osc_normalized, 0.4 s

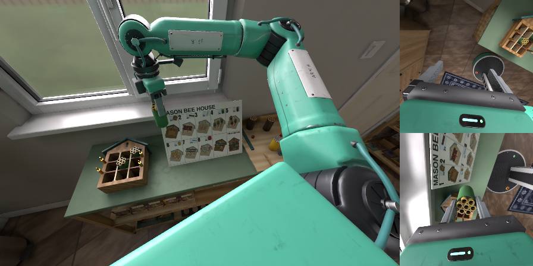R 523 -88 368, 0 -1 -100, -100 -10 0, 45. L 492 507 442, 0 0 -100, 0 -100 0, 110. Base. Head -28 48. Camera 124 -36 656, 59 -32 -74, -48 -88 0

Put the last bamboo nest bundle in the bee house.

[0.042, 0.601, -0.096, 0.000, 0.000, 0.000, 0.33, 0.000, 0.000, 0.000, 0.000, 0.000, 0.000, -1.00, 0.000, 0.000, 0.000, 0.000, 0.000]
